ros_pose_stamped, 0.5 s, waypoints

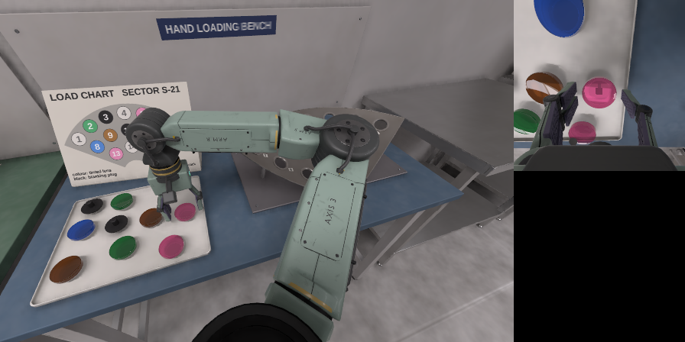R 575 204 889, 0 0 -100, 29 -96 0, 74. Base. Head 0 42. Camera 240 0 1335, 74 0 -67, 0 -100 0
pose: {position: {x: 0.5747, y: 0.2036, z: 0.8894}, orientation: {x: 0.989, y: 0.148, z: -0.001, w: 0.001}}
gripper: {position: 0.0737}
base: {forward: 0.0000, left: 0.0000, turn_left: 0.000}
head: {pan: 0.002, tilt: 0.738}

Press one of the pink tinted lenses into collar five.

pose: {position: {x: 0.5757, y: 0.2037, z: 0.8849}, orientation: {x: 0.989, y: 0.147, z: 0.000, w: 0.000}}
gripper: {position: 0.0337}
base: {forward: -0.0003, left: 0.0000, turn_left: 0.000}
head: {pan: 0.014, tilt: 0.736}
